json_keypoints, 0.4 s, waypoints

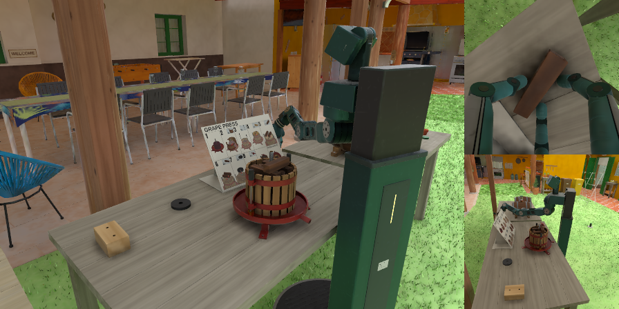R 699 -115 27, 5 7 -100, -64 -77 -8, 52, tips 0 -34 153, 30 17 153, -30 17 153. Base. Camera -749 810 619, 86 -39 -34, -42 -91 -1
{"arm": {"points": [693.0, -123.4, 146.8, 722.1, -87.9, 30.3, 676.4, -142.9, 24.2], "thumb": [0.0, -33.8, 152.6], "index": [30.0, 17.3, 152.5], "middle": [-29.6, 17.1, 152.5]}, "base": [0.0, 0.0, 0.000]}

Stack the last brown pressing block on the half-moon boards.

{"arm": {"points": [692.9, -123.4, 144.2, 713.9, -98.0, 26.6, 684.8, -133.0, 22.7], "thumb": [0.0, -25.4, 152.6], "index": [23.3, 12.8, 152.5], "middle": [-22.9, 12.6, 152.5]}, "base": [0.1, 0.0, 0.000]}
